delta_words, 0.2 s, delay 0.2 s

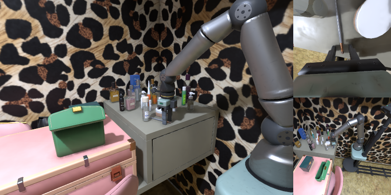R 96 340 728, 0 100 0, 60 0 80, 40. Base. Camera 1335, -1 29 96, 100 2 0

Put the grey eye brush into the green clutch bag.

R close 36
